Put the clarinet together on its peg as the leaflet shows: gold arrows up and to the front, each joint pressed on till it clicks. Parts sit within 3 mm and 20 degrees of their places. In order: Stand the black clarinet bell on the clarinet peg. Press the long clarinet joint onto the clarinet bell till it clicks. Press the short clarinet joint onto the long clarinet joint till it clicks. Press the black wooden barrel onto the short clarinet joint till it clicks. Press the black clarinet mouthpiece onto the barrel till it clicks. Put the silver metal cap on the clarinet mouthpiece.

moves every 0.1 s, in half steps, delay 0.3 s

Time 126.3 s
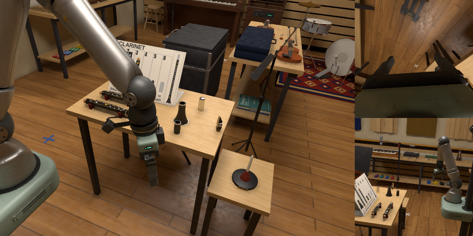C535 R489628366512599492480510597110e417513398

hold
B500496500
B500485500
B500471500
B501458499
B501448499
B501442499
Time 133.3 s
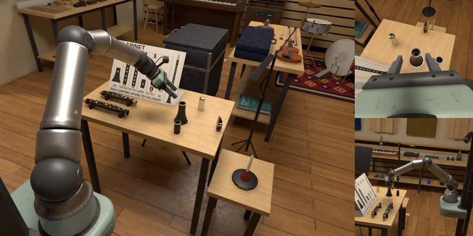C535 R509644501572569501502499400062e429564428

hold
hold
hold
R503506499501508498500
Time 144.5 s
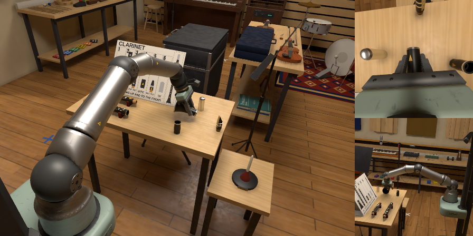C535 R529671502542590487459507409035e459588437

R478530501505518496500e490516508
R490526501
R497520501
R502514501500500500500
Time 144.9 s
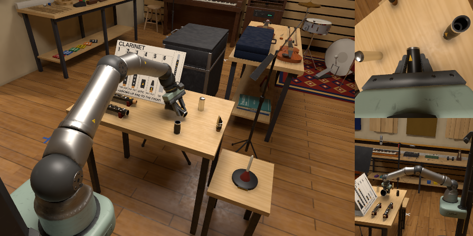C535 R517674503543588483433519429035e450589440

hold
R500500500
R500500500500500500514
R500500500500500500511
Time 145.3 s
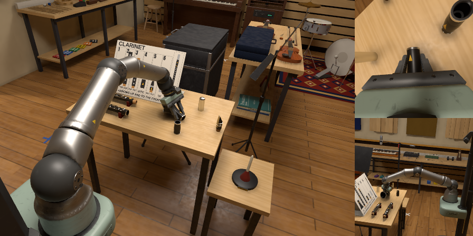C535 R516679503543588482430520431035e450592441

hold
hold
hold
R498498499504498505500
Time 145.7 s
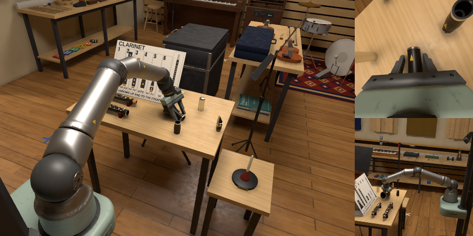C535 R516679503543588482430520431046e450592441

R497496501509496512504
R497494501514494523500
R497494501520492533503
R500492500525490543500
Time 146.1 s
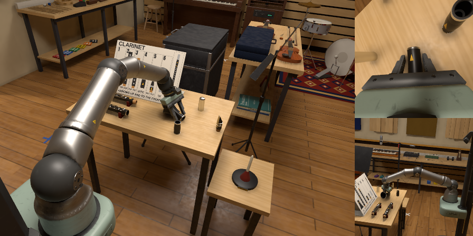C535 R516679503542589483430520431046e450591441

R500492500528490550500
R501492498531492554500
R502494497531494554504
R504498498533494553500
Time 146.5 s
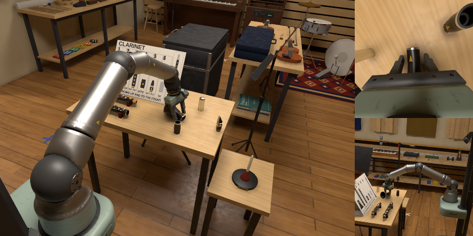C535 R515678503521598498431513429053e461582434

R503500499533496553500
R504502498533498553500
R502504497536498552500
R504502498532500547500
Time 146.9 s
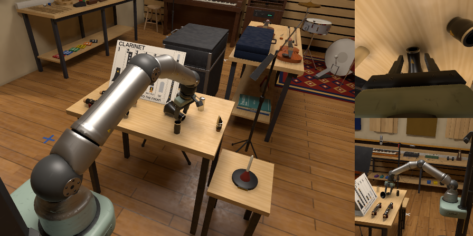C535 R516676503477594524431502427057e487582420

R504500498527500540504
R502500497520500529500
R504500498512500519497
R500500500505500510500
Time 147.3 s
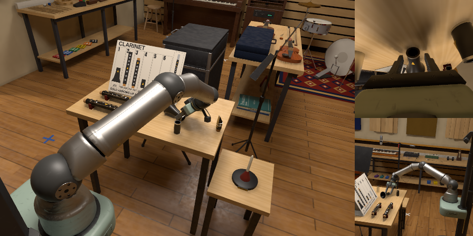C535 R516677503447572544432495427057e503594410

hold
hold
hold
hold
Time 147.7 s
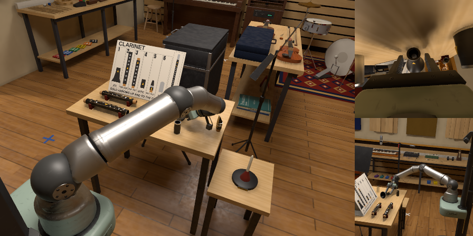C535 R517677502439561550433493426058e506598408

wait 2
R499502502500500500497
R495504504499500502491
R491508506
R490510508497500501497
R490510508496500502500
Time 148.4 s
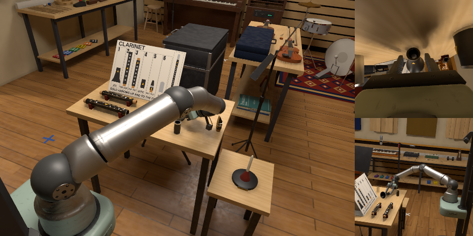C535 R517677502438561550433493426049e506599409

R492506505
hold
R499500502500500500460
R499500502500500500460
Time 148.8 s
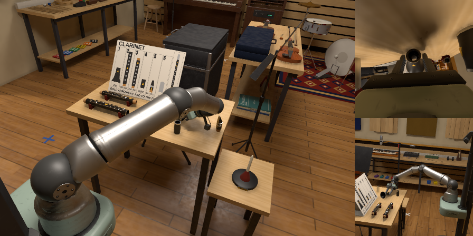C535 R514679504437561548433490426046e505601411

R500502500500500500490
R500502500500500500490
R500500500500500500490
R500498500
R500494500
R500484500
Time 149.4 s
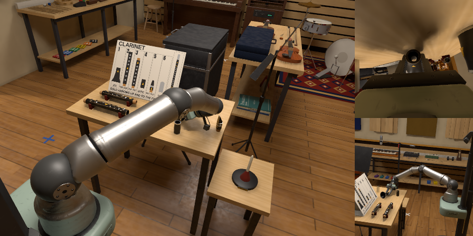C535 R514679504437561548433490426035e505601411

R500474500
R500462500
R500452500
R500448500
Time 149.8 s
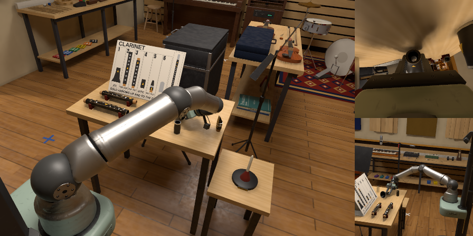C535 R514677504438561548433490426035e504599410

R500454500
R500466500
R500478500
hold
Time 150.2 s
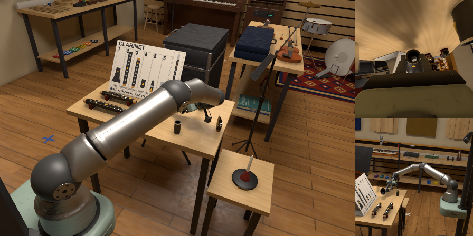C535 R514667504438561548433490426035e503593409

hold
hold
R507494492498494496500
R512488484495486492500
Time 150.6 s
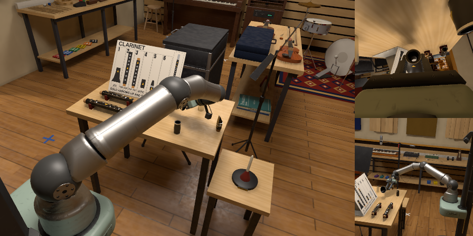C535 R514663504437561548433490426035e503590409

R522478471490474485500
R532470459486462477500
R544462447484452469500
R551456439484448465500
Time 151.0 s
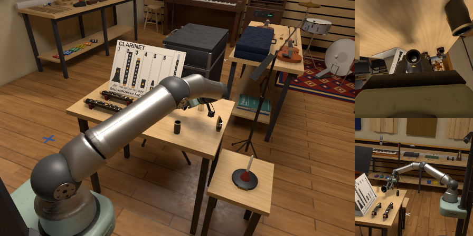C535 R516661502437565542439491422035e502591409

R553452439488446462500
R555452440492444460500
R558452442495444457500
R559450445500446458500
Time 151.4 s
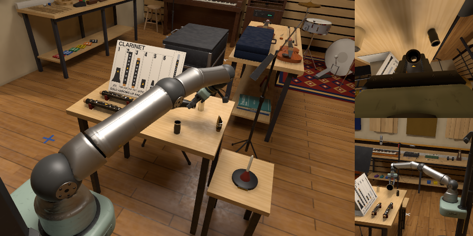C535 R528651488448585509473493404035e498595416

R561448446503446460500
R560446447506446459500
R561446450510448460500
R561446450517448461500e471396431
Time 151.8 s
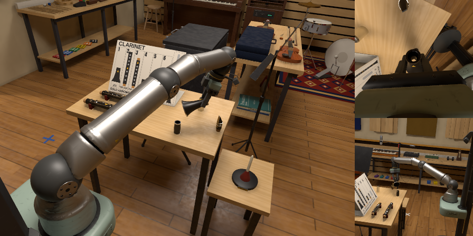C535 R541641476477597492512495401035e494582413

R559446452520446463500e476404420
R556442454522446464500
R555442459526448469500
R554446460528450473500
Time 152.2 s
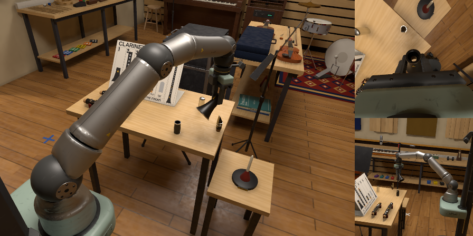C535 R552631467505600499544497410035e489565404

R552456464530452474500
R545472471530454478500
R544510485528462484500
R543550498526472488500
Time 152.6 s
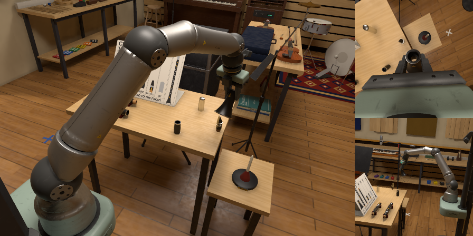C535 R566618457525593528578498437035e485547381

R539586509522480490500
R536608517519486493500
R535620523516488493500
R535622523516488493500
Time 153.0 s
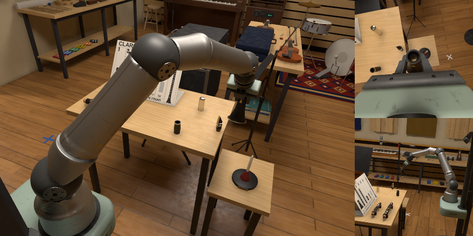C535 R574624455526583549589499455035e491549371

R536622522518488494500
R536620522516488496500
R530610520516488496500
R525594517514490497500
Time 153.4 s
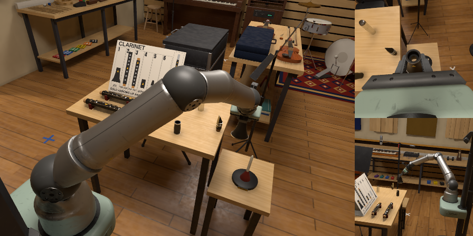C535 R583653460524574563594499465035e511570366

R517568510510494499500
R509542508507496500500
R505518503
hold
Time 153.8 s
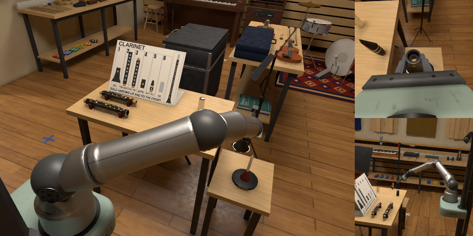C535 R589671464521567571596499472035e521588362

hold
hold
hold
hold
hold
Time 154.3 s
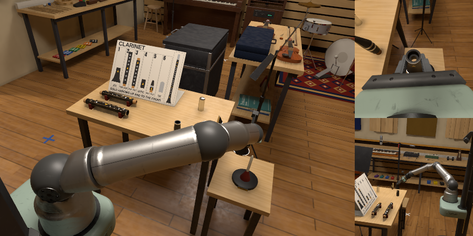C535 R589675464521566573596500473035e524596361

R505502499
R515502495
R531502491
R544504485
R549516485
R546528486
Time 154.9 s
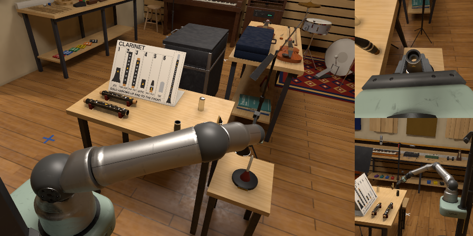C535 R592675464520566573596500473035e524597361

R532548489
R519562493
R508572498
R502572501
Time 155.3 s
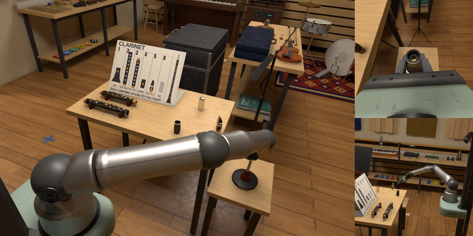C535 R602680460520566573596500473035e526605364

R500568500
R501564498
R501562498
R499562502
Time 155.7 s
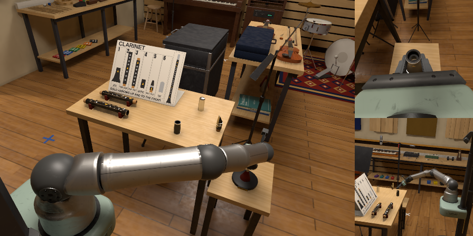C535 R603697460520566573596500473035e527621366

R499554502
R499548502
R499538502
R499532502
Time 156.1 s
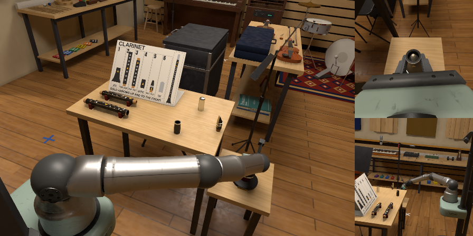C535 R603711460520566573596500473035e526632369

R499524502
R499518502
R499512502
hold
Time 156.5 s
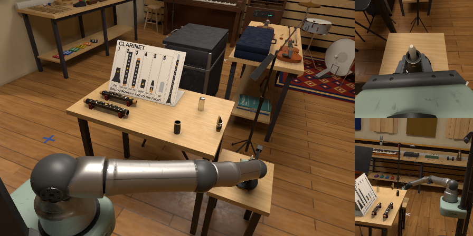C535 R603718460521566573596500473035e524639372

R499510502
R499512502497500501500
hold
hold
R499512502497500501522
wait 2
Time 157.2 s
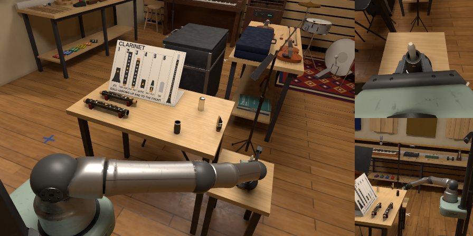C535 R603718460520565573596500473035e524640372

hold
R501496498
R499490495
R497478489
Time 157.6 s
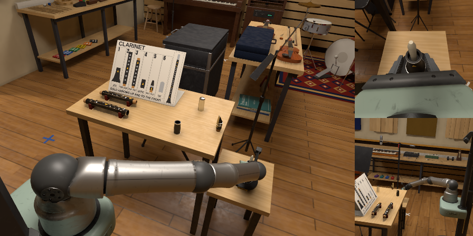C535 R603720460520566572596500473057e524641373

R495456481
R493438473
R488420465
R480410464496502502500
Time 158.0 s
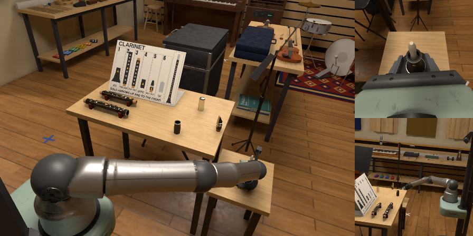C535 R603716458520566572596500473057e526634368

R464402471488508504500
R448400478480512506500
R433400483475516511500e454326530
R421400487469520512500e428326562
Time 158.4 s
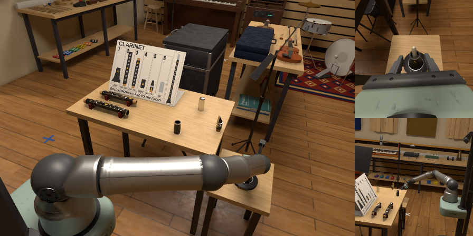C535 R600701452521567571596500472057e528618359

R414396492467524515500
R408394494466526517500
R401408501467528520500
R392428516470530519500
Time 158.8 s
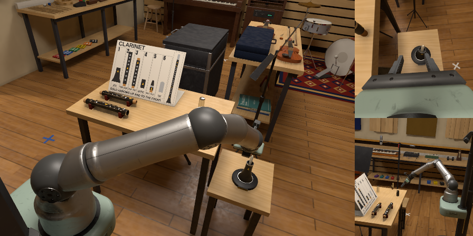C535 R586679448524580555592500461057e518581364

R383454535471532520500
R373474547475534522500
R368488556478538522500
R364494558478538522500
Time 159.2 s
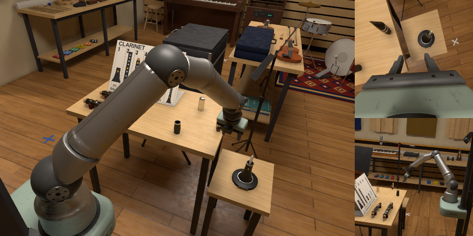C535 R565660448522593531581500442057e494555382

R362496562481538524500
R361498563483538525500
R361496563484538526500
R360496565488538528500
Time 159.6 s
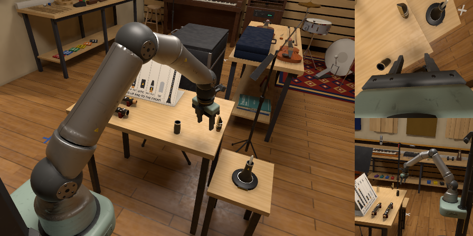C535 R533656460510599508559500420057e473550400

R362494562490536529500
R361496563492536528500
R362494566494538529500
R362492566496538530500
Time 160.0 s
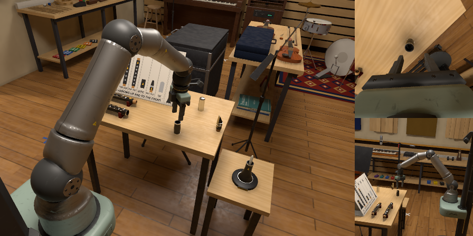C535 R507655472494600498537500407057e466552407

R365494565499538529500
R364492567501538529500
R365492568503538530500e483508516
R365494568504536528500e483508516
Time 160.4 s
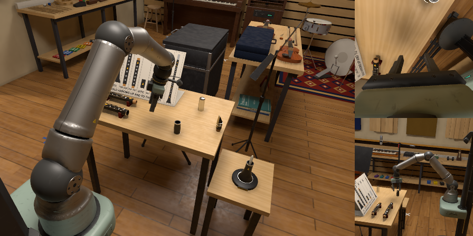C535 R476653486472596497509500400057e460555414

R374498566506534525500
R383504562507530523500
R403520551507524519500
R422538540507516511500
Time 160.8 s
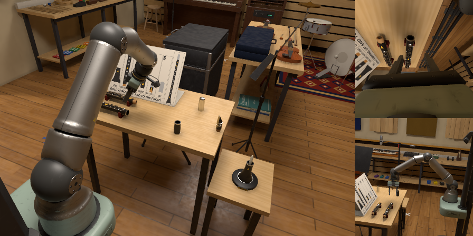C535 R443652503452587511477499403057e454558419

R444546527504508505500
R461546518
R477536512
R487522506
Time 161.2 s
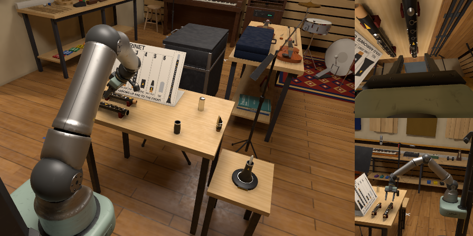C535 R424656512445580522463500407057e451561423

R493510503
hold
hold
hold
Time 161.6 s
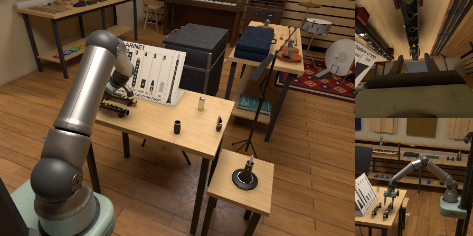C535 R418664515444580523462500407057e449566427

hold
R495504501498500496500
R489510503496500491500
R481520505496500488500
R477528507495500485503
